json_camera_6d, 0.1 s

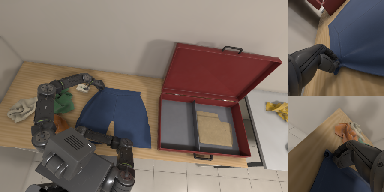R -516 299 1102, -12 44 89, -97 -24 -1, 0, tips 15 41 99, 19 50 105, 3 51 104, -11 47 102, -23 48 92. L -372 -58 1299, -11 44 89, -98 8 -16, 0, tips 14 -40 100, 16 -51 105, 4 -49 104, -11 -47 103, -23 -48 92. Base. Camera 1965, 12 -44 -89
{"right": {"position": [-0.516, 0.299, 1.102], "rotation": [-0.208, 0.863, -0.460, -0.970, -0.241, -0.015], "gripper": 0.000, "thumb": [0.015, 0.041, 0.099], "index": [0.019, 0.050, 0.105], "middle": [0.003, 0.051, 0.104], "ring": [-0.011, 0.047, 0.102], "little": [-0.023, 0.048, 0.092]}, "left": {"position": [-0.372, -0.058, 1.299], "rotation": [0.140, 0.893, -0.427, -0.984, 0.075, -0.164], "gripper": 0.000, "thumb": [0.014, -0.040, 0.100], "index": [0.016, -0.051, 0.105], "middle": [0.004, -0.049, 0.104], "ring": [-0.011, -0.047, 0.103], "little": [-0.023, -0.048, 0.092]}, "base": [0.000, 0.000, 0.000]}

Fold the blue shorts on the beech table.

{"right": {"position": [-0.514, 0.299, 1.104], "rotation": [-0.208, 0.863, -0.460, -0.971, -0.240, -0.011], "gripper": 0.000, "thumb": [0.016, 0.057, 0.090], "index": [0.017, 0.035, 0.098], "middle": [0.004, 0.043, 0.101], "ring": [-0.010, 0.045, 0.102], "little": [-0.023, 0.048, 0.092]}, "left": {"position": [-0.371, -0.057, 1.302], "rotation": [0.141, 0.893, -0.427, -0.983, 0.075, -0.167], "gripper": 0.000, "thumb": [0.016, -0.058, 0.091], "index": [0.016, -0.034, 0.098], "middle": [0.004, -0.043, 0.101], "ring": [-0.010, -0.045, 0.102], "little": [-0.023, -0.047, 0.092]}, "base": [0.000, 0.000, 0.000]}
